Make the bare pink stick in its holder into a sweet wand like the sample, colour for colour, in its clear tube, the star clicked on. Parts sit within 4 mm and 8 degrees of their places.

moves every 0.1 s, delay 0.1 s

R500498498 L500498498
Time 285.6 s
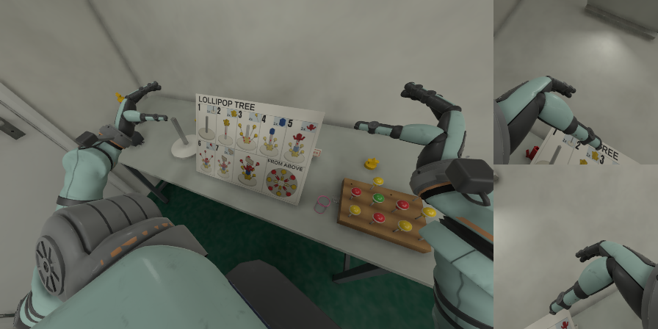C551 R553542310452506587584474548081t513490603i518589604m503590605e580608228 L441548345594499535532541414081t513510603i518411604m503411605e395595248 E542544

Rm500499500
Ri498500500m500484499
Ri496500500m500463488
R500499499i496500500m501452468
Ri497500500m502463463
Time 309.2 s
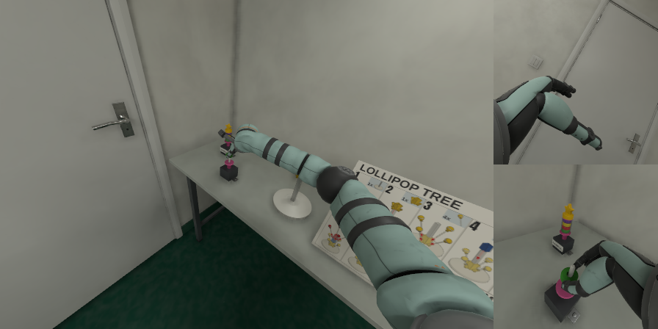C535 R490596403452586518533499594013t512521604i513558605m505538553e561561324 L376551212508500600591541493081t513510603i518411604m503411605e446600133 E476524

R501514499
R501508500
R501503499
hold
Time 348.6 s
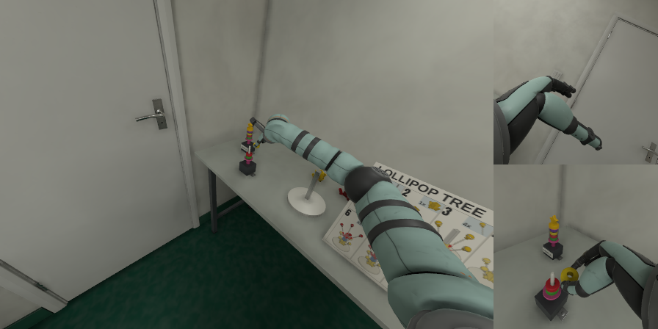C535 R519584412453583530552499586015t513520604i513557605m506538552e576558322 L376551212508500600591541493081t513510603i518411604m503411605e446601134 E476524

R488499508
R485500510
R486501509
R491503505
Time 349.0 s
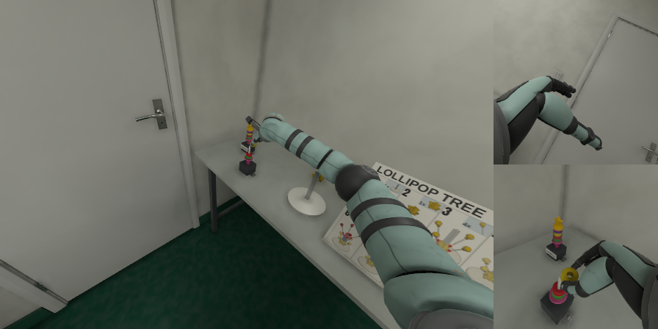C535 R515585415453583529552499586015t513520604i513557605m506538552e570558324 L376551212508500600591541493081t513510603i518411604m503411605e446601134 E476524

R498506501
R501508499
R501510499
R501513499
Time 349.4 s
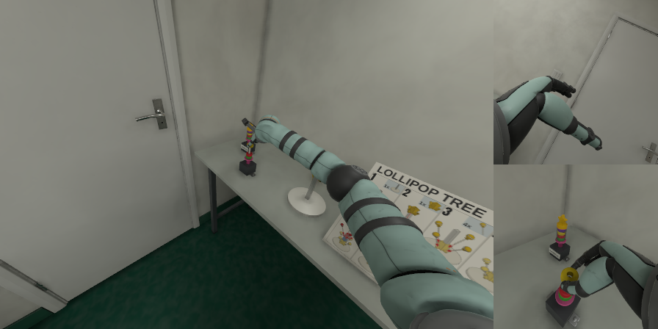C535 R512588417453583530552499586015t513520604i513557605m506538552e567559324 L376551212508500600591541493081t513510603i518411604m503411605e446601134 E476524

R501515499
R501513499
R501509499
R500504499
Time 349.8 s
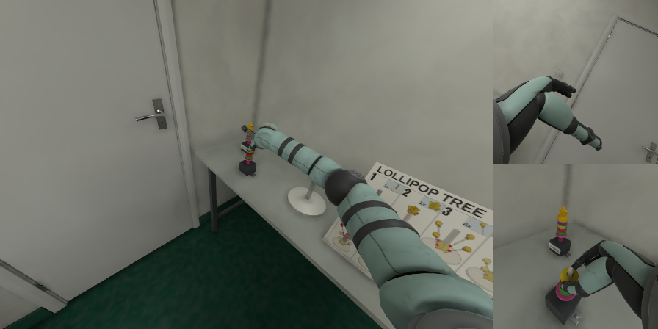C535 R513594417453583530552499586015t513520604i513557605m506538552e567563324 L376551212508500600591541493081t513510603i518411604m503411605e446601134 E476524

R500500499
hold
hold
Rt500508498i501492498
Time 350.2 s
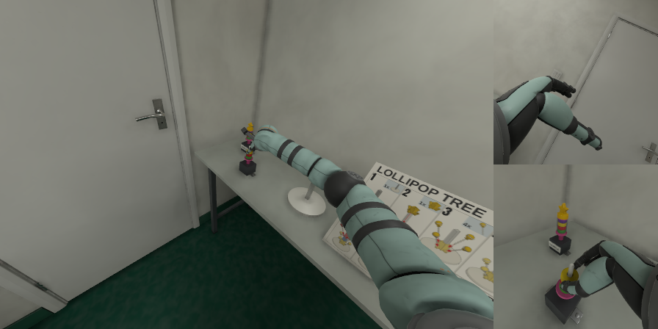C535 R512596417453583530552499586015t513520604i513557605m506538552e566563324 L376551212508500600591541493081t513510603i518411604m503411605e446601134 E476524

Rt500502500i500498500
Rt500499500i500501500
Rt500499500i500502500
Rt500498500i500502500
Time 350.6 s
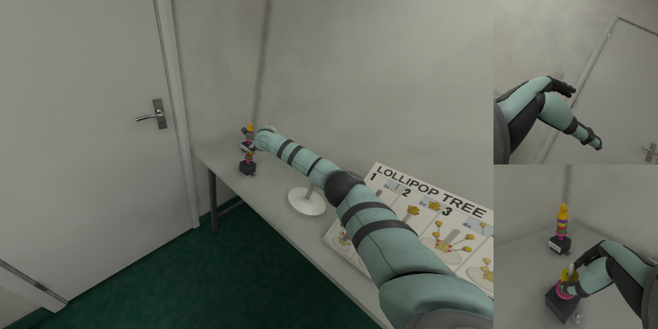C535 R512596417453583530552499586016t513519605i513558606m506538552e566563324 L376551212508500600591541493081t513510603i518411604m503411605e446601134 E476524

Rt500498500i500502500
Rt500494500i500506500m500499502
Rt500494500i500507500m500499506
Rm500499507
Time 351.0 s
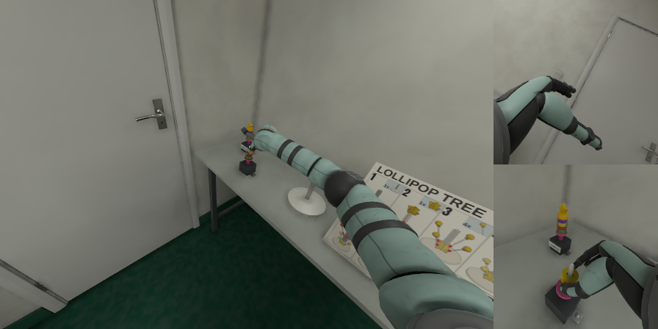C535 R512596417453583530552499586022t513515605i513563606m506538553e566563324 L376551212508500600591541493081t513510603i518411604m503411605e446601134 E476524

Rm500499506
Rm500500505
hold
hold
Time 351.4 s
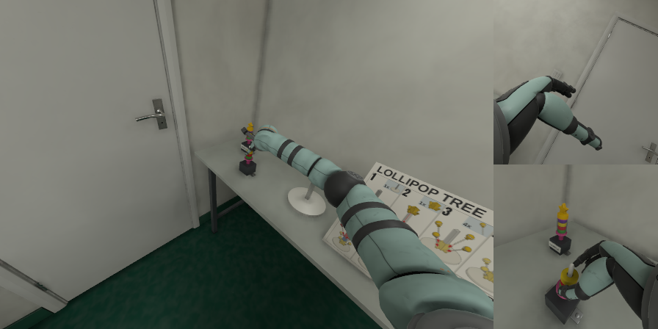C535 R512596417453583530552499586027t513512605i513567606m506536561e566563324 L376551212508500600591541493081t513510603i518411604m503411605e446601134 E476524

hold
R503497497
R509491493e512494499
R515484490500499500500
R518476488500497500500
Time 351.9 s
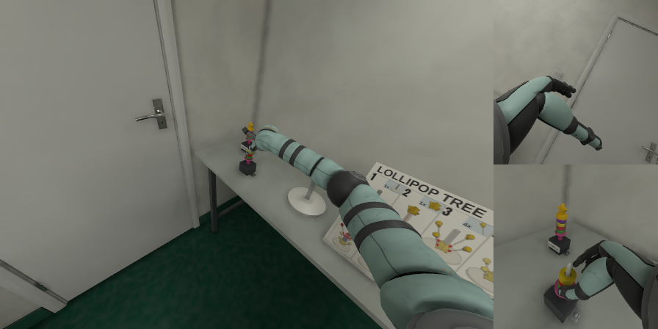C535 R514595416453583530552499585027t513512605i513567606m506537562e569562323 L376551212508500600591541493081t513510603i518411604m503411605e446601134 E476524

R516469489500494499500
R511460491499489498500
R507453492499485499500
R506450491499484499500
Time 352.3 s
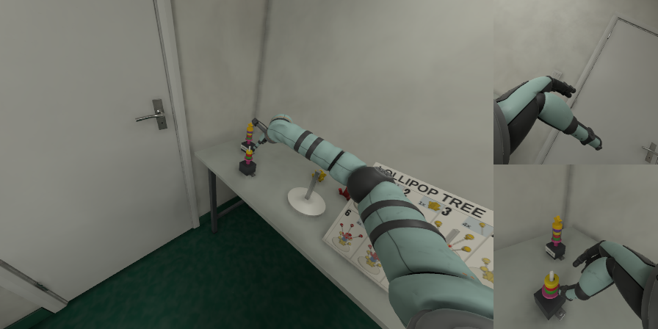C535 R520582411451584525543498590027t513512605i513567606m506537562e578556322 L376551212508500600591541493081t513510603i518411604m503411605e446601134 E476524

R507449489500484498500
R508448488500484498500
R509448487499484498500
R509448487499484498500
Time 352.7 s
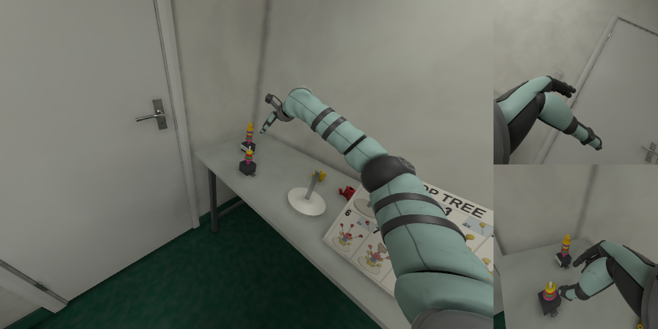C535 R523560407449585512520498598027t513512605i513567606m506537562e582548321 L376551212508500600591541493081t513510603i518411604m503411605e446601134 E476524

R507450487500484498500
R507452487500484498500
R507456489499485499500
R505466491499489499500
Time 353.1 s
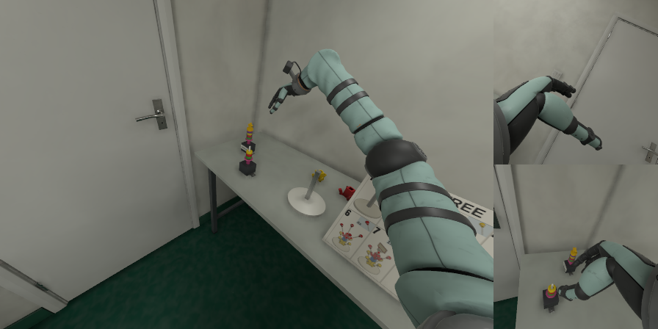C535 R527539401450587499495498600027t513512605i513567606m506537562e579538321 L376551212508500600591541493081t513510603i518411604m503411605e446601134 E476524

R502478493500493499500
R502489496
hold
hold
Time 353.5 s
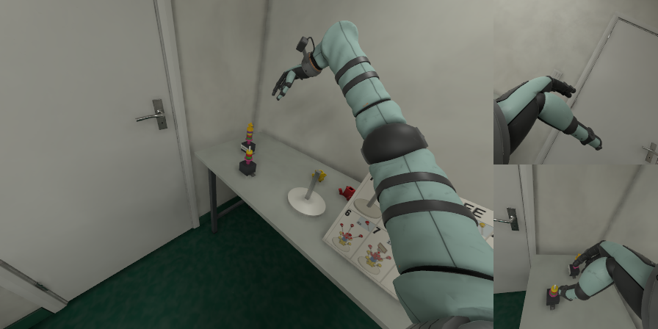C535 R528529398452587492483499599027t513512605i513567606m506537562e574531321 L376551212508500600591541493081t513510603i518411604m503411605e446601134 E476524

hold
R500498499 B499499499
B496493495
B491484489
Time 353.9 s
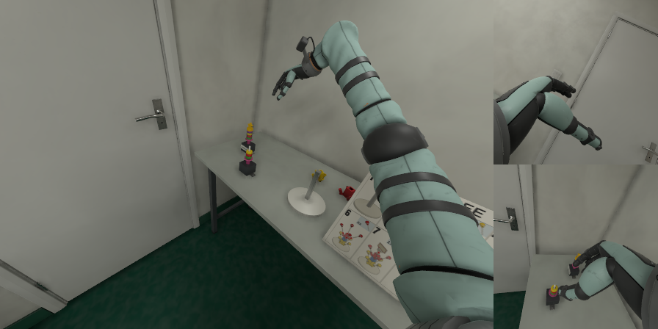C535 R528529398452587493484499599027t513512605i513567606m506537562e574531320 L376551212508500600591541493081t513510603i518411604m503411605e446601134 E476524

B485474481
B479465474
B474457469
B471452465
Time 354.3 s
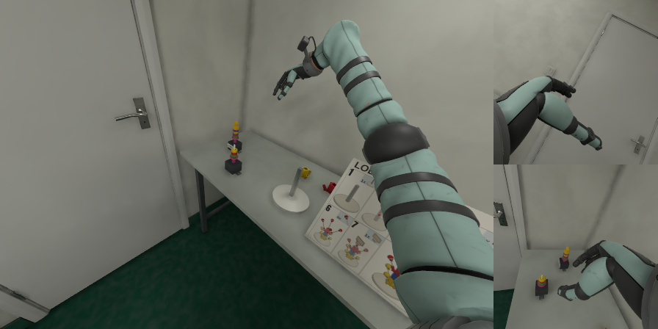C535 R529528398452587493484499599027t513512605i513567606m506537562e576531320 L377551212508500600591540493081t513510603i518411604m503411605e448601134 E476524

B468448462
B467446460
B466446459
B467447461
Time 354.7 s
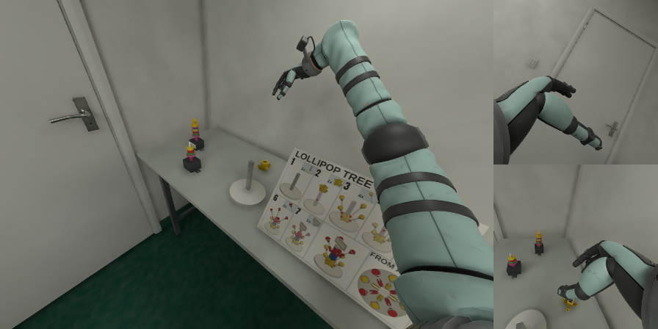C535 R528528398452587493484499599027t513512605i513567606m506537562e574531320 L376551212508500600591541493081t513510603i518411604m503411605e446601134 E476524

B470450464
B474456468
B478464472
B482472479
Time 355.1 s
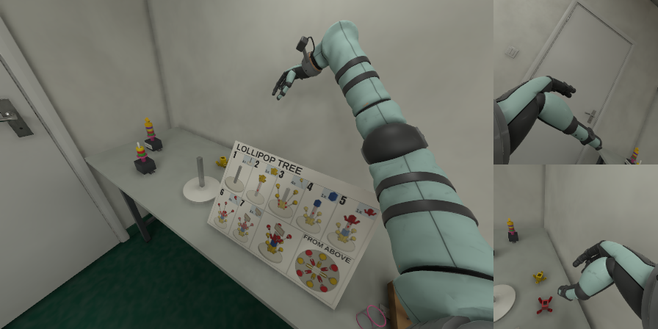C535 R528529399451587493484499599027t513512605i513567606m506537562e572531320 L376551212508500600591541493081t513510603i518411604m503411605e444601134 E476524

B488480486
B495490493
hold
hold
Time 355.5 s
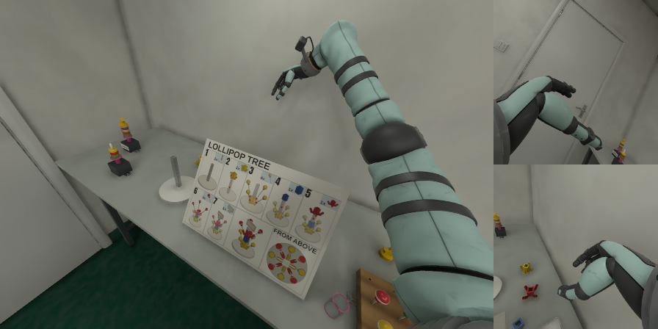C535 R527528399451587493484499599027t513512605i513567606m506537562e571531321 L375551212508500600591541493081t513510603i518411604m503411605e444601135 E476524

hold
hold
hold
hold
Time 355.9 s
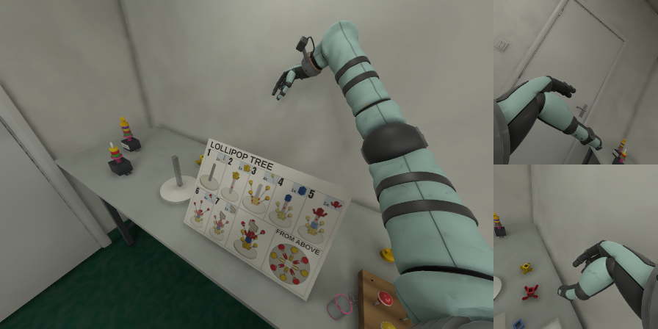C535 R528528399452587493484499599027t513512605i513567606m506537562e574531320 L376551212508500600591540493081t513510603i518411604m503411605e447601134 E476524

hold
hold
hold
R504508497500501500500
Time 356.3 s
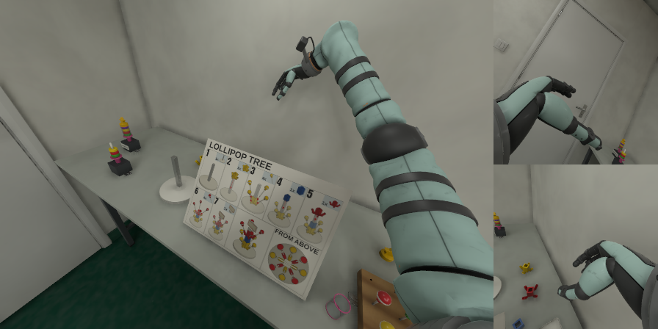C535 R528529399452587493484499599027t513512605i513567606m506537562e574531320 L376551212508500600591541493081t513510603i518411604m503411605e446601134 E476524

R508520496500502500500
R511533496500504500500
R513542495500505500500
R515547494500505501500
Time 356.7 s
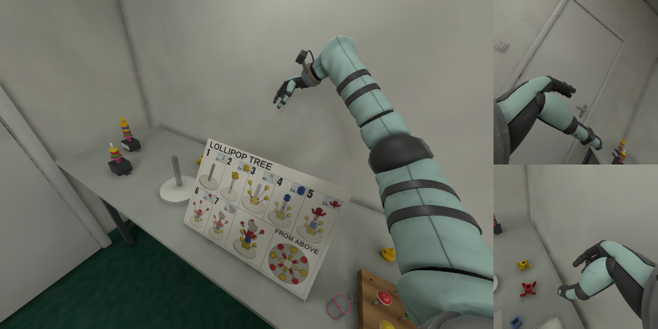C535 R531537398452587495487499599027t513512605i513567606m506537562e582538320 L376551212508500600591541493081t513510603i518411604m503411605e446601134 E476524

R515548493500505501500
R515548493500504500500
R515549493499504500500
R514549493499505500500
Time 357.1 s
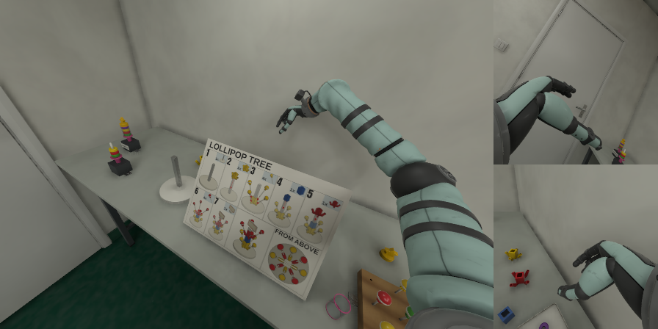C535 R537559396451587499495498600027t513512605i513567606m506537562e596549314 L376551212508500600591541493081t513510603i518411604m503411605e446601134 E476524

R513549493500505500500
R511548492500505500500
R508548490500505500500
R504547488500504500500
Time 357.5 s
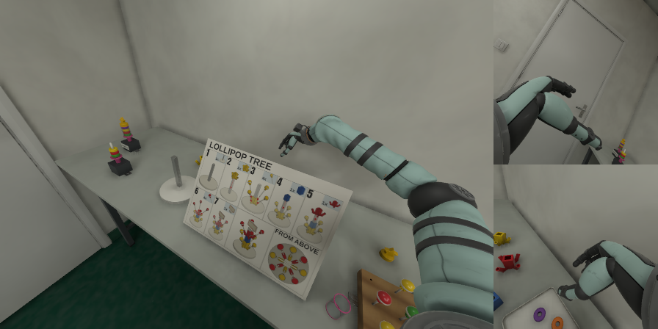C535 R543582393451587502503499600027t513512605i513567606m506537562e605555308 L376551212508500600591541493081t513510603i518411604m503411605e446601134 E476524

R500544486500503500500
R496541485
R492536484
R491528486e501509498
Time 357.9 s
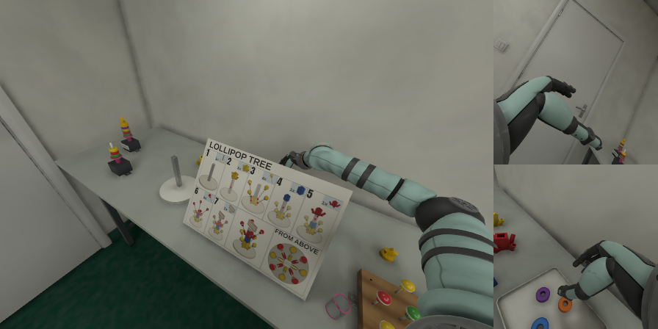C535 R543602388451587505507499600027t513512605i513567606m506537562e609562304 L376551212508500600591541493081t513510603i518411604m503411605e446601134 E476524

R492519489
R496508494
hold
hold
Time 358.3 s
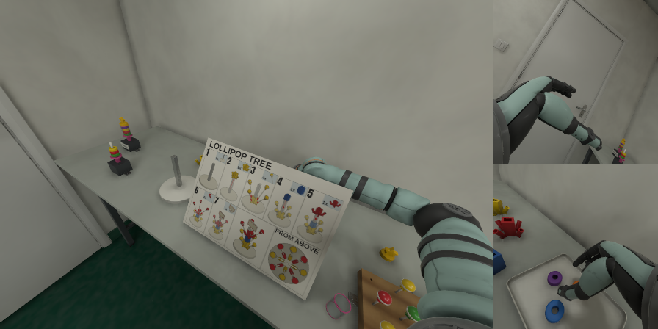C535 R540611383451587505507499600027t513512605i513567606m506537562e610564303 L376551212508500600591541493081t513510603i518411604m503411605e446601134 E476524

hold
hold
R494506501
R489513503
R488514503
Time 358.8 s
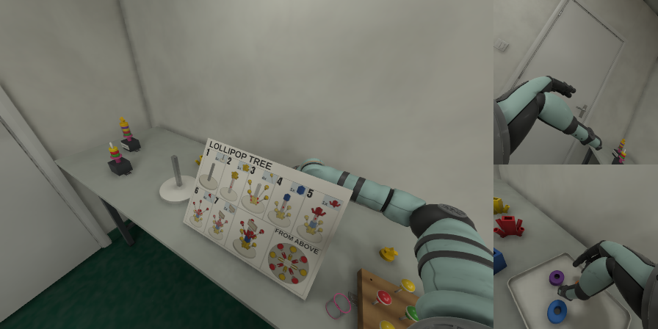C535 R538614384451587505507499600027t513512605i513567606m506537562e609566304 L376551212508500600591541493081t513510603i518411604m503411605e446601134 E476524

R489514502
R491512501
R493510500
R496506500
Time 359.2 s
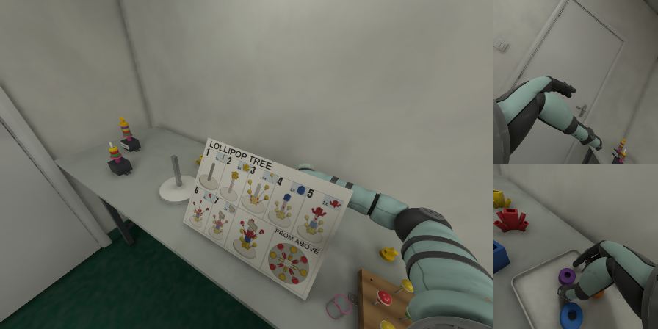C535 R534620385451587504507499600027t513512605i513567606m506537562e605572305 L376551212508500600591541493081t513510603i518411604m503411605e446601134 E476524

hold
R500498499
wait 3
Rt500506500i500494500
Rt500512500i500489500
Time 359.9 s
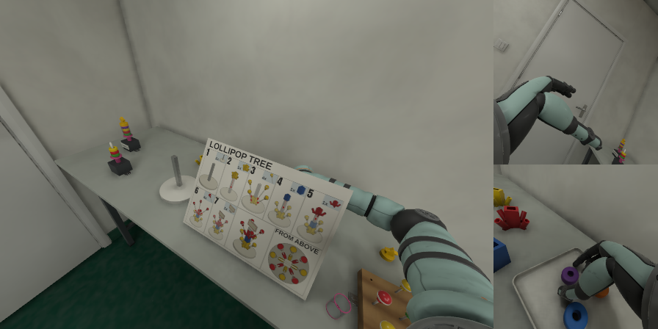C535 R533621385451587505507499600027t513512605i513567606m506537562e604573306 L376551212508500600591541493081t513510603i518411604m503411605e446601134 E476524

Rt500512500i500488500
Rt499511500i500488500
Rt500500499i500497499
Rt500504498i501493497m500500499
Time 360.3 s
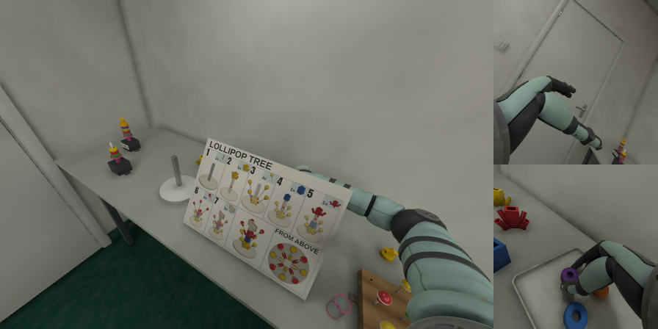C535 R533621385451587505507499600014t513520605i512558607m506537562e604573306 L376551212508500600591541493081t513510603i518411604m503411605e446601134 E476524

Rt501510497i502490496m500500497
Rt501513497i501489497
Ri501490498m500500497
Rm500500497
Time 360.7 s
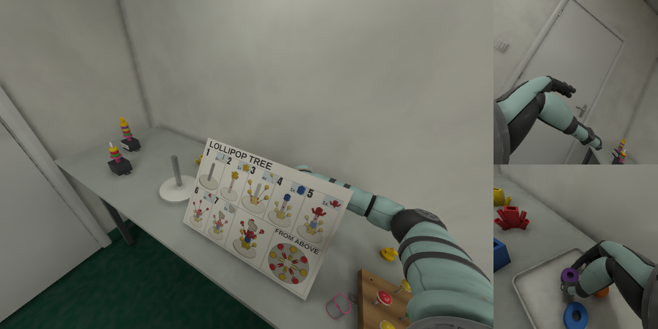C535 R533621385451587505507499600014t513520604i513557605m506537559e604573306 L376551212508500600591541493081t513510603i518411604m503411605e446601134 E476524

hold
Ri502489497m500500497
hold
R501493499
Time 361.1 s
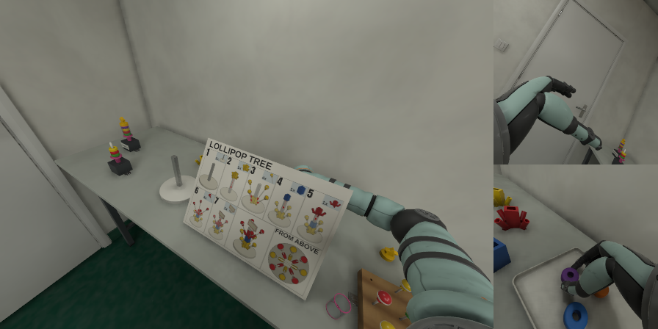C535 R533621385451587505507499600014t513520604i513557605m506537556e604573306 L376551212508500600591541493081t513510603i518411604m503411605e446601134 E476524

R502483500m500500498
R507474503
R516468509
R520462512500501500500m500501498
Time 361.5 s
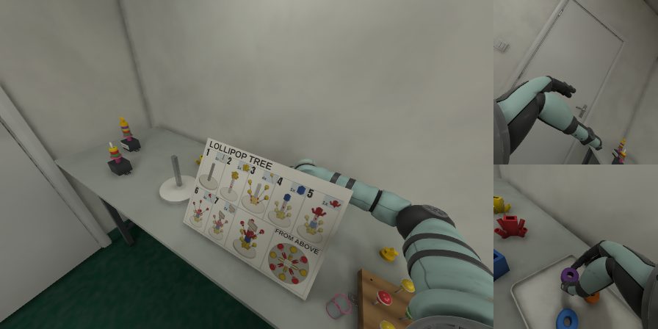C535 R536614386451587505507499600014t513520604i513557605m506537554e605570306 L376551212508500600591541493081t513510603i518411604m503411605e446601134 E476524

R517454511
R510448509500501500500
R501446505500502500500
R494446501500503500500
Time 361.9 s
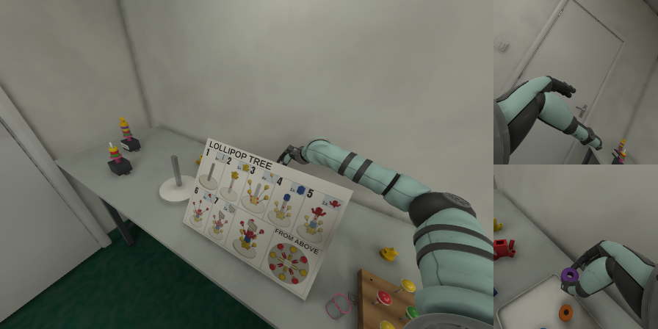C535 R541593391451587505509499600014t513520604i513557605m506538552e606560306 L376551212508500600591541493081t513510603i518411604m503411605e446601134 E476524

R490446499
R489446498500502500500
R488446498500502500500
R487446497500503500500
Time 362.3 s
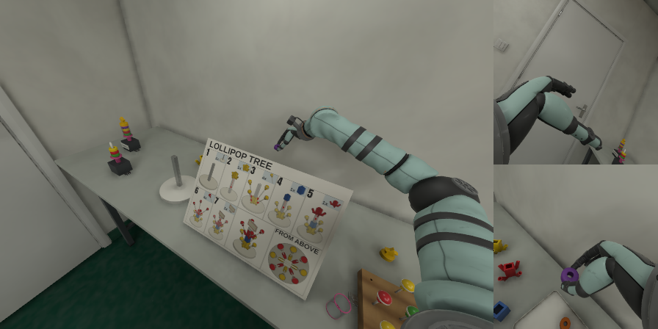C535 R537570391451587507513499599014t512520604i513557605m506538552e603552309 L376551212508500600591541493081t513510603i518411604m503411605e446601134 E476524

R486447497500503500500
R486447497500502500500t502511497
R486447497500502500500
R487447497501503500500
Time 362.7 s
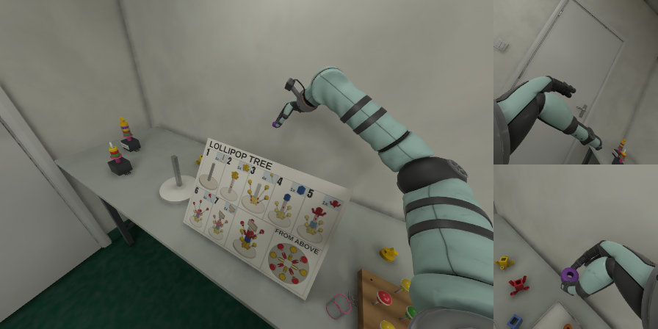C535 R531547390452587508516500599014t513520604i513557605m506538552e596544314 L376551212508500600591541493081t513510603i518411604m503411605e446601134 E476524

R488449497501503500500
R489457497
R492468497500501500500
R496480498
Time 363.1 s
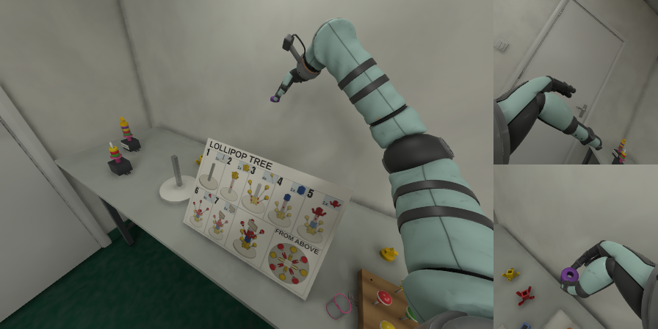C535 R526527390452587510519499598014t513520604i513557605m506538552e585534318 L376551212508500600591541493081t513510603i518411604m503411605e446601134 E476524

R498491499
hold
R501499499
hold
hold
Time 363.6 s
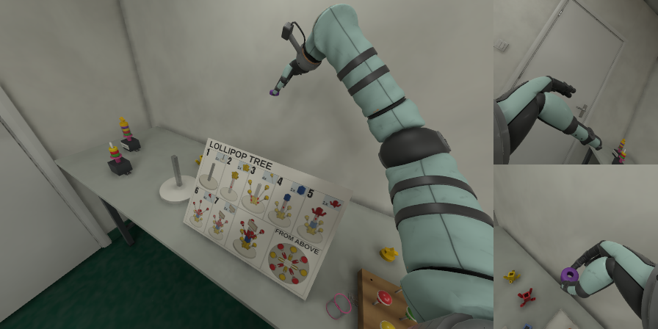C535 R525524389452587510520499598014t513520604i513557605m506538552e582532318 L376551212508500600591541493081t513510603i518411604m503411605e446601134 E476524

hold
B501503500
B504509500
B507516500
B510523499
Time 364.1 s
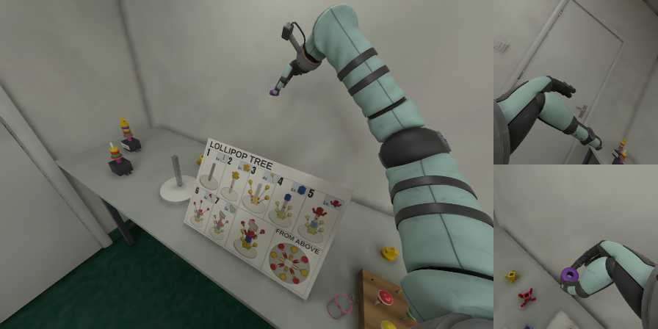C535 R525524390452587510520499598014t513520604i513557605m506538552e580532318 L376550212508500600591541493081t513510603i518411604m503411605e445601134 E476524

B513529499
B515534499
B517540500
B519545499
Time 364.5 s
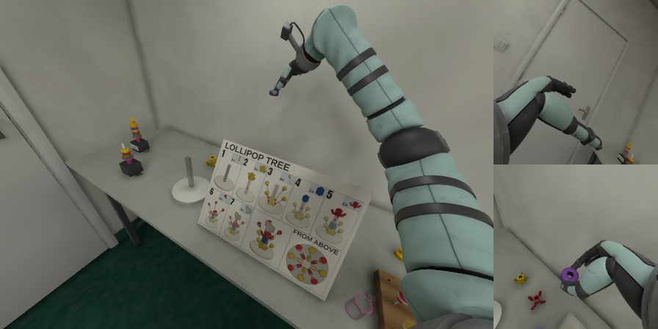C535 R525524390452587510520499598014t513520604i513557605m506538552e581532318 L376551212508500600591541493081t513510603i518411604m503411605e445601134 E476524

B521550499
B523553499
B525557499
B526560499
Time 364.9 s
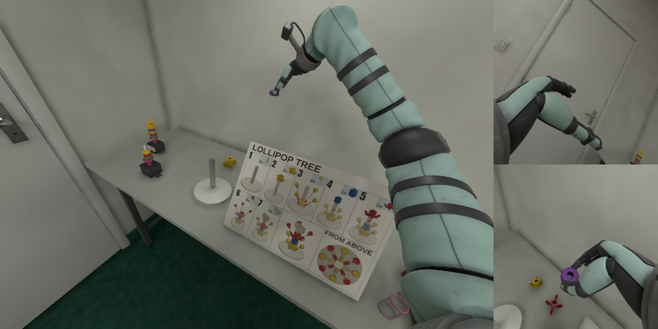C535 R525524390452587510520499598014t513520604i513557605m506538552e581532318 L376551212508500600591541493081t513510603i518411604m503411605e445601134 E476524

B527563499
B528564499
B528565499
B528565499
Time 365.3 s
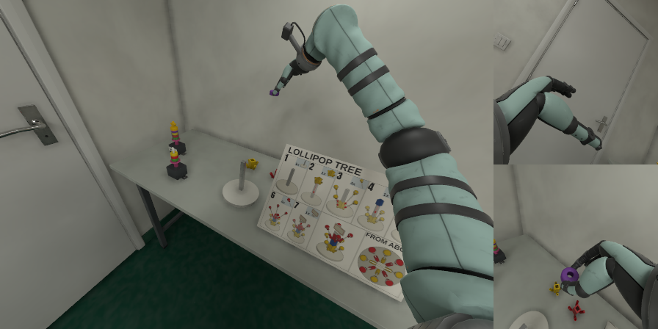C535 R525524390452587510520499598014t513520604i513557605m506538552e582532318 L376551212508500600591541493081t513510603i518411604m503411605e446601134 E476524

B528564499
B528564499
B527562499
B526559499
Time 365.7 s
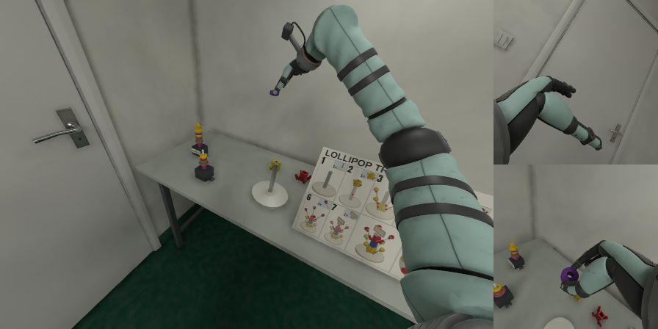C535 R525524389452587510520499598014t513520604i513557605m506538552e582532318 L376551212508500600591541493081t513510603i518411604m503411605e446601134 E476524

B524556499
B522552499
B521548499
B519544499
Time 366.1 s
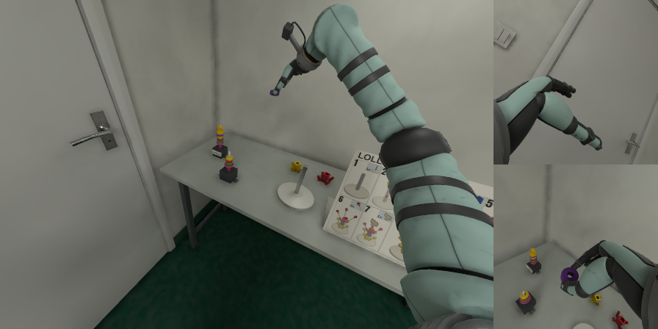C535 R525524389452587510520499598014t513520604i513557605m506538552e583532318 L376551212508500600591540493081t513510603i518411604m503411605e447601134 E476524

B517539499
B514533499
B512527500
B509521500
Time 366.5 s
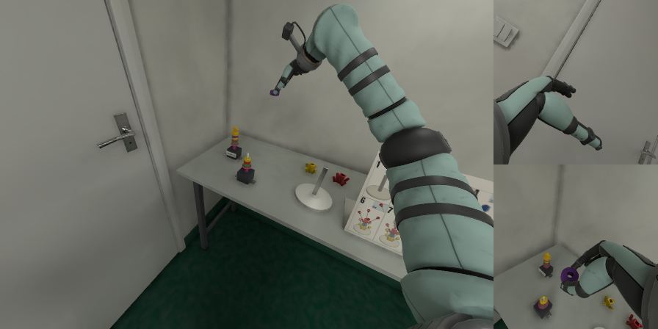C535 R525524389452587510520499598014t513520604i513557605m506538552e583532318 L376551212508500600591540493081t513510603i518411604m503411605e447601134 E476524

B506514500
B503507500
hold
hold
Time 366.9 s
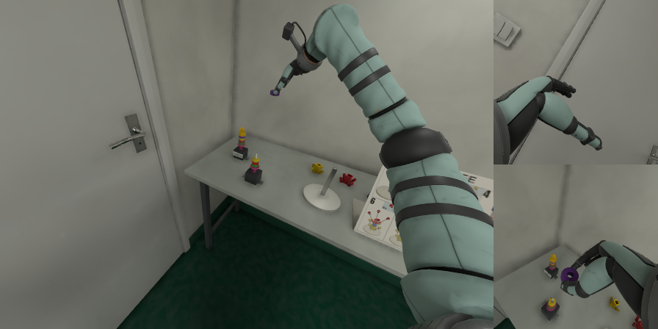C535 R526524389452587510520499598014t513520604i513557605m506538552e583532318 L377551212508500600591540493081t513510603i518411604m503411605e447601134 E476524

hold
hold
hold
hold
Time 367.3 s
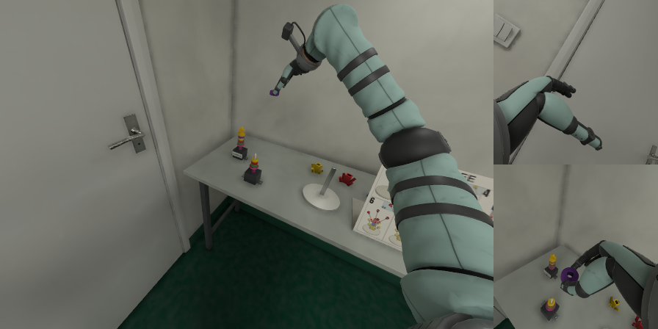C535 R525524390452587510520499598014t513520604i513557605m506538552e582532318 L376551212508500600591541493081t513510603i518411604m503411605e446601134 E476524

hold
hold
E493500
E471499
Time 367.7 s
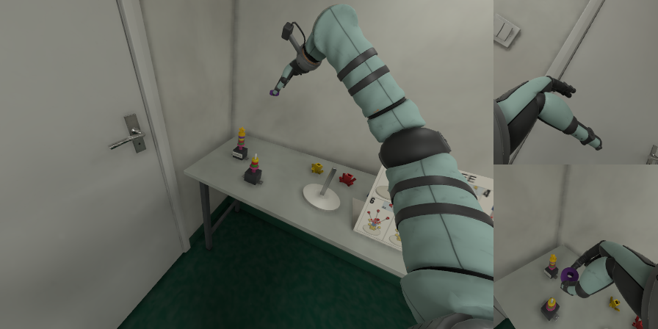C535 R525524389452587510520499598014t513520604i513557605m506538552e582532318 L376551212508500600591541493081t513510603i518411604m503411605e446601134 E476524

E439497
E409496
E394495
E401496
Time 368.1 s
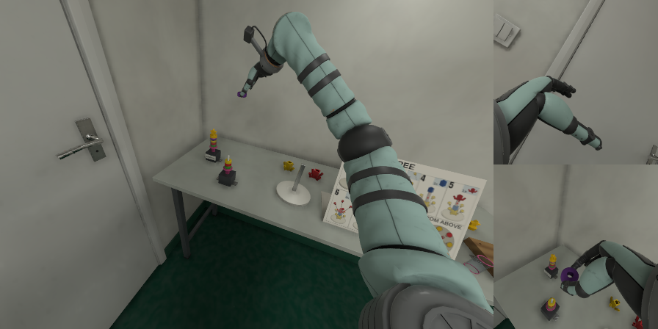C533 R491525391451587500499499600014t513520604i513557605m506538552e561532332 L382551186487500599591541512081t513510603i518411604m503411605e467601124 E464523

E427497
hold
hold
hold
